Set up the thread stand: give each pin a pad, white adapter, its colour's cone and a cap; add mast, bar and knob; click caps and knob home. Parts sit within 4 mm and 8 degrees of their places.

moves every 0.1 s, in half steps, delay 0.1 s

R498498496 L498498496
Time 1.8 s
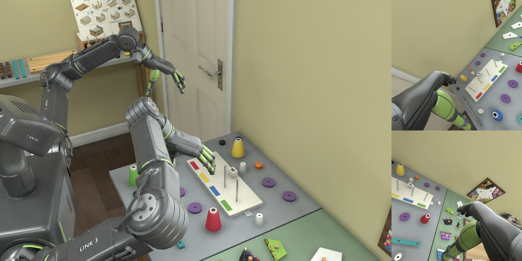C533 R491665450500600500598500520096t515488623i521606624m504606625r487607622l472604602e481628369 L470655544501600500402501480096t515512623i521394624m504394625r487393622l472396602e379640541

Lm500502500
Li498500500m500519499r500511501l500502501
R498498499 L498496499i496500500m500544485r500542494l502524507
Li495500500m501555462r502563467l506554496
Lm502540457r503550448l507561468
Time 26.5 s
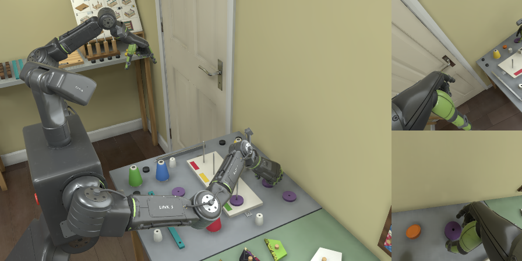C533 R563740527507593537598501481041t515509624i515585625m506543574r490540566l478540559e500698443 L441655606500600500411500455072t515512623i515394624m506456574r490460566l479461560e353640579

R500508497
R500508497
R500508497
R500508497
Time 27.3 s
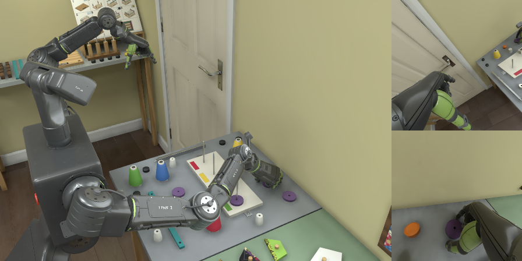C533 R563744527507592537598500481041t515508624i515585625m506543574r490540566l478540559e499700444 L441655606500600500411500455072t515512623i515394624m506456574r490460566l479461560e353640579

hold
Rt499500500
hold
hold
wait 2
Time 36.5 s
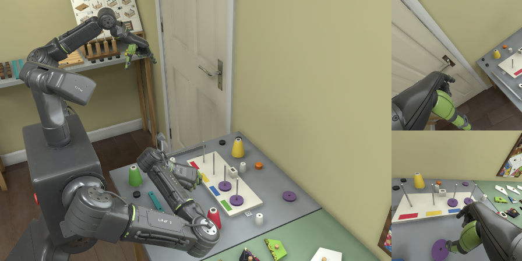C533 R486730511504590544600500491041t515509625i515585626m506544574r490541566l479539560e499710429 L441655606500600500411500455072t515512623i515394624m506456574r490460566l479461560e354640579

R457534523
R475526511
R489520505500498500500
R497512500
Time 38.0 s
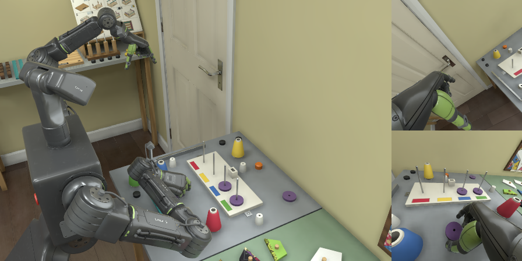C533 R477740515503589545600500494041t515509625i515585626m506544574r490541566l479539560e493716434 L441655606500600500411500455072t515512623i515394624m506456574r490460566l479461560e354640579

R500510497
R501508498
R501508498
R500510497
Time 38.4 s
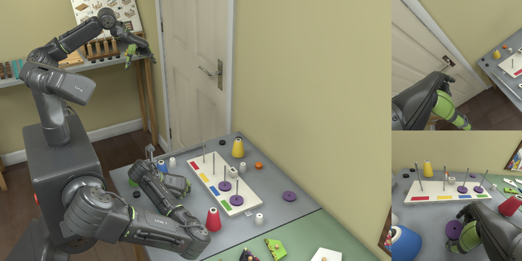C533 R477743515503589545600500494041t515509625i515585626m506544574r490541566l479539560e492717433 L441655606500600500411500455072t515512623i515394624m506456574r490460566l479461560e354640579

R500510497e503498500
R498498499e499500504
hold
hold
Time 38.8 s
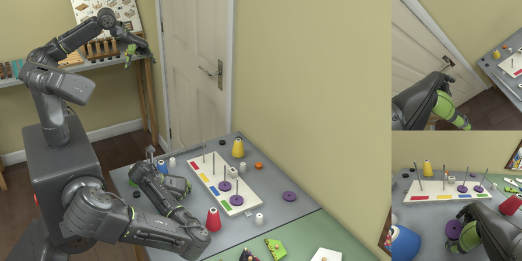C533 R477743515502589545600500494041t516509625i515585626m506544574r490541566l479539560e493717433 L441655606501600500411501455072t515512623i515394624m506456574r490460566l479461560e354640579

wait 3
R500500497
hold
hold
Rt499511500i500490500
hold
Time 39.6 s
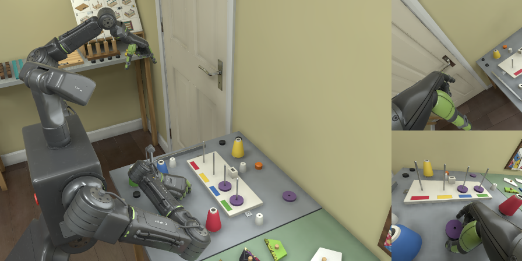C533 R477743515503589545600500494041t516509625i515585626m506544574r490541566l479539560e492717433 L441655606500600500411500455072t515512623i515394624m506456574r490460566l479461560e354640579

Rt499510500i500490500
Rt499508500i500494500
Rt500501499i501495499
Rt499505499i501491499m500500498r500500498l500501498
Rt500510498i502488498m500500497r500500497l501500497
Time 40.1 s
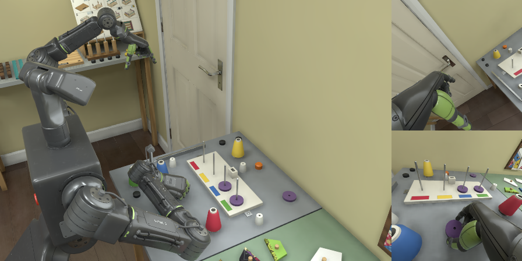C533 R477743515503589545600500494030t516515625i515576626m506544574r490541566l479539560e492717433 L441655606501600500411500455072t515512623i515394624m506456574r490460566l479461560e354640579

Ri501489498m500500497l501500497
R500492497t500513498i501488498m500500497r500500497l501500497
R500476497m500500497r500500497
R505452503t500513498m500500497l500500498
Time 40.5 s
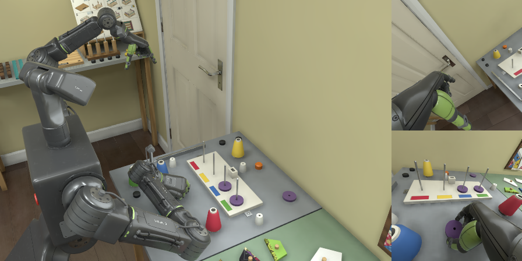C533 R477742515503589545600500494029t516516624i515575625m506544570r490541562l479539556e492717433 L441655606500600500411500455072t515512623i515394624m506456574r490460566l479461560e354640579

R516428509m500500497r500500497l500500498
R533416519500502500500e520458531
R551418531500504500500m500500497r499501497l500501498e530438534
R567426540500510500500e537414534
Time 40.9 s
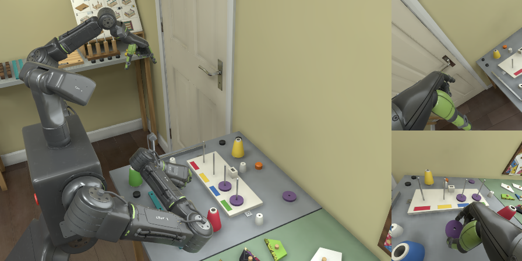C533 R481730517503589545600500493028t516516624i515575625m506544567r491541559l479539553e495712437 L441655606500600500411500455072t515512623i515394624m506456574r490460566l479461560e354640579

R574436545503518500500m500500497e536400535
R577442547503522500500m500501498r500501498l500501499e530396534
R580446547500524500500e519398536
R573452542500522500500e510406531
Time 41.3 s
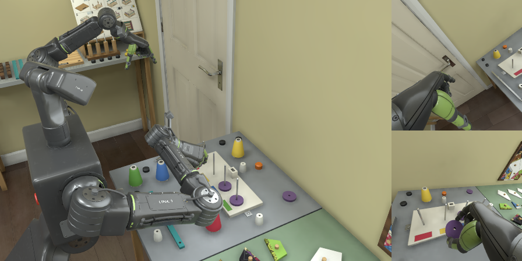C533 R497716527508589545598500482029t516516624i515575625m506544564r490542557l479540552e502692444 L441655606500600500411500455072t515512623i515394624m506456574r490460566l479461560e354640579

R559464534501516498500e501422530
R541482522501512498500e497458518
R524500512
R509508504
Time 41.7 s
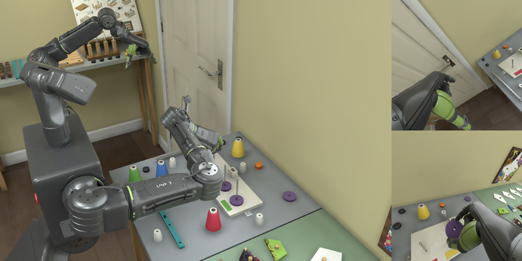C533 R510709535514589543595500469029t516516624i515575625m506545563r490542556l478541551e503676450 L441655606500600500411500455072t515512623i515394624m506456574r490460566l479461560e354640579

R503506500
hold
hold
hold
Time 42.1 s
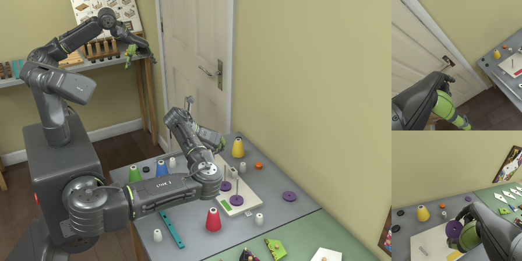C533 R511710536514589543595500469029t516516624i515575625m506545563r490542556l478541551e503677451 L441655606500600500411500455072t515512623i515394624m506456574r490460566l479461560e354640579

hold
R498500499
R498504499
R497508500
R498508499
R500508497
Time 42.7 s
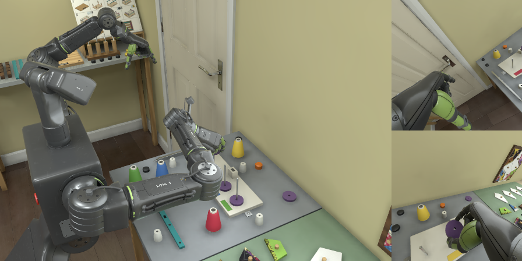C533 R511712537514589543595500469029t516516624i515575625m506545563r490542556l478541551e503677451 L441655606500600500411500455072t515512623i515394624m506456574r490460566l479461560e354640579

R500508497t501512499r500501500l500501500
R500508497
R500508497
R500506497
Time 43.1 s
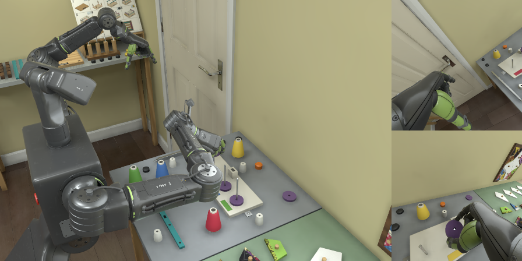C533 R511714537514589543595500469029t516516625i515575625m506545563r490543556l478542551e503679451 L441655606500600500411500455072t515512623i515394624m506456574r490460566l479461560e354640579

hold
hold
hold
R498512496
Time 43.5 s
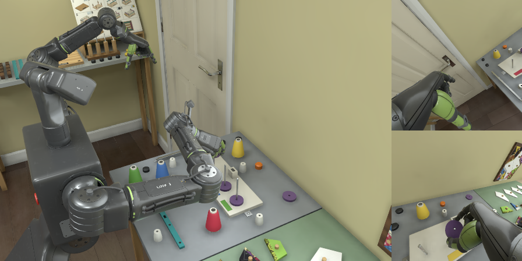C533 R511715537514589543595500469029t516516625i515575625m506545563r490543556l478542551e502679451 L441655606500600500411500455072t515512623i515394624m506456574r490460566l479461560e354640579

R500530497
R500548497
R500558497e494526501
R498564499e493528500
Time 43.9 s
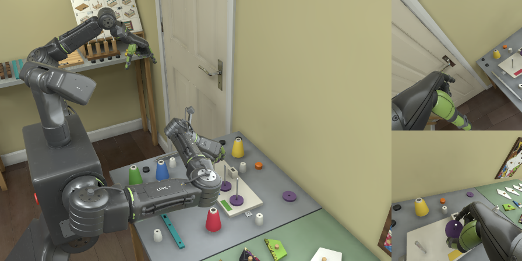C533 R511723537514589543595500469029t516516625i515575625m506545563r490543556l478542551e502683450 L441655606500600500411500455072t515512623i515394624m506456574r490460566l479461560e354640579

R500562497e492530501
R498554496e492528501
R498542496e493522500
R500526497
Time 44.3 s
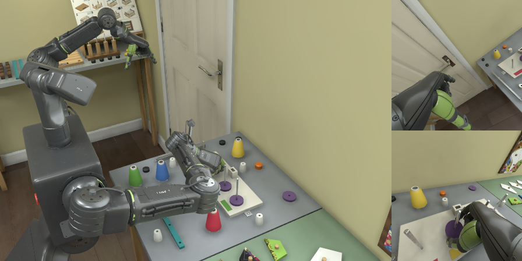C533 R511736537514589543595500469029t516516625i515575625m506545563r490543556l478542551e501689450 L441655606500600500411500455072t515512623i515394624m506456574r490460566l479461560e354640579

R498516499
R498508499
Rt502513498
hold
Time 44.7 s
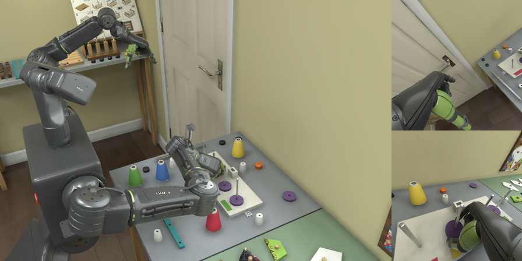C533 R511739537514589543595500469029t516516625i515575625m506545563r490543556l478542551e500691450 L441655606500600500411500455072t515512623i515394624m506456574r490460566l479461560e354640579

hold
Rt500506499i500494499
Rt499500500i500499500
Rt499498500i500502500
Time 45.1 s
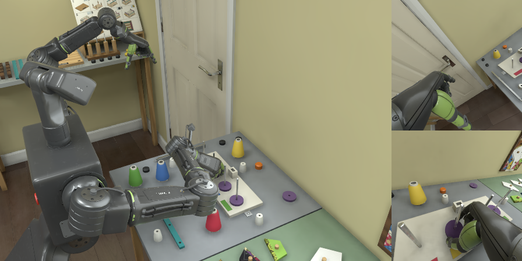C533 R511739537514589543595500469030t517515625i514576625m506545563r490543556l478542551e500691450 L441655606500600500411500455072t515512623i515394624m506456574r490460566l479461560e354640579

Rt499496500i500504500
Rt499492500i500510500m500499503r500499502l500499501
Rt499494500m500500506r500498504l500500503
Rt499497500i500505500m500499507r500499503l500499504
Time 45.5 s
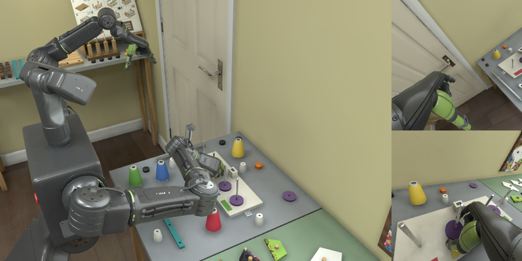C533 R511739537514589543595500469039t516509625i514583626m506544565r490542557l478541552e500691450 L441655606500600500411500455072t515512623i515394624m506456574r490460566l479461560e354640579

Rm500500506r500499506
R500492497m500500505l501497504
R500484497t500501500r500499505l501498503
R500470497m500500502r500500502l501499503
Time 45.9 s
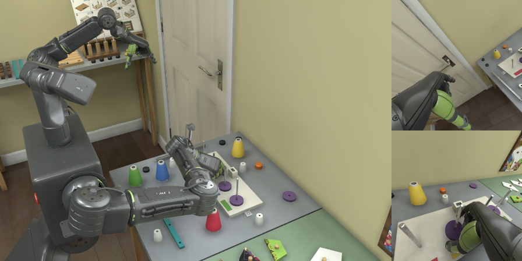C533 R511739537514589543595500469042t515508625i515586626m506544573r490541564l478539557e500691450 L441655606500600500411500455072t515512623i515394624m506456574r490460566l479461560e354640579

R497454498r500500502
R498432499
R500412497l500500501e510452507
R502402494500496500500e514446498
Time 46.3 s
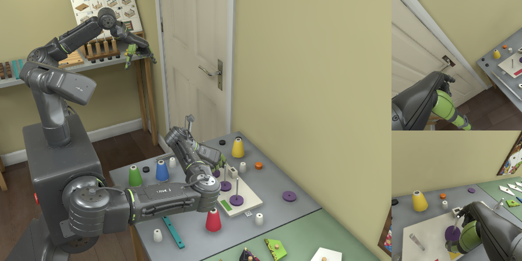C533 R511725537514589543595500469041t515509625i514586626m506544574r490540566l479539559e502684450 L441655606500600500411500455072t515512623i515394624m506456574r490460566l479461560e354640579

R507406490499490502500e515450489
R518426478496480502500e521460471
R529446462494472501500e530468440
R539462452494466501500e532478424
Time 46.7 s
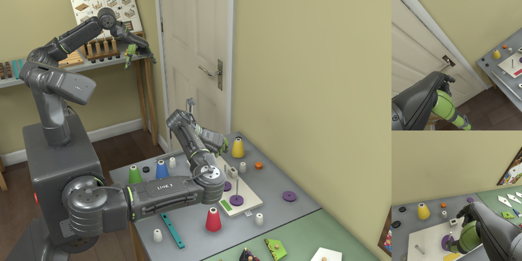C533 R513710534509590543598500479041t515509625i515585626m506544574r490540566l479539559e505677447 L441655606501600500411500455072t515512623i515394624m506456574r490460566l479461560e354640579

R543470450496464502500e527486421
R544478448494464501500e522490417
R543478447496466499500e516490418
R543480447496466499500e511488422
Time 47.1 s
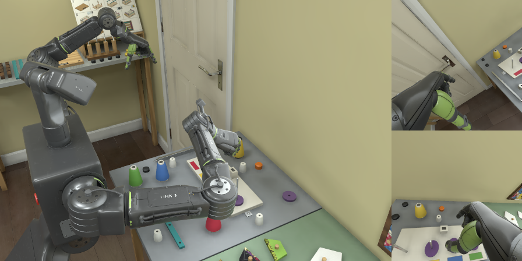C533 R524704522497592539600500508041t515509625i515585626m506544574r490540566l479539559e512673425 L441655606500600500411500455072t515512623i515394624m506456574r490460566l479461560e353640579

R544478448496464499500
R545480446494464498500
R544480445494464498500
R543480447494464498500
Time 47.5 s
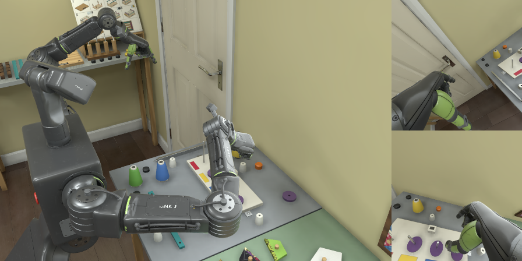C533 R532700512489593534595500531041t515509625i515586626m506544574r490540566l479539559e513671413 L441655606501600500411500455072t515512623i515394624m506456574r490460566l479461560e353640580

R544484448494466498500
R538490453495470497500
R529500462497476498500
R519506474498486499500
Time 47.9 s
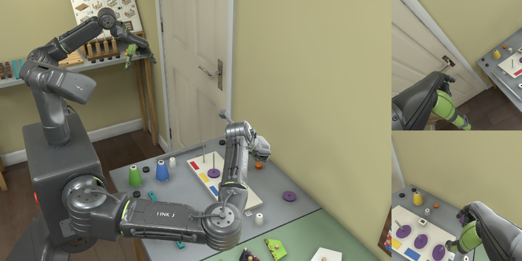C533 R541698502483595527585500552041t515509625i514586626m506544574r490540566l479539559e512670402 L441655606500600500411500455072t515512623i515394624m506456574r490460566l479461560e353640580

hold
hold
hold
hold
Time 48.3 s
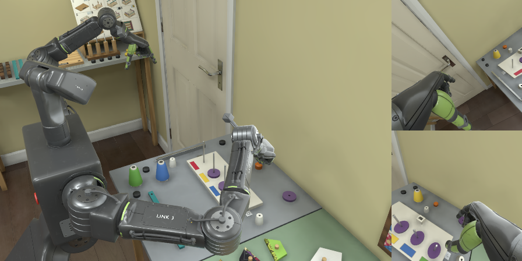C533 R542699500482595526583500556041t515509625i515586626m506544574r490540566l479539559e511671400 L441655606500600500411500455072t515512623i515394624m506456574r490460566l479461560e353640580

R500498497 B500500499
B500500491
B500500475
B500501457
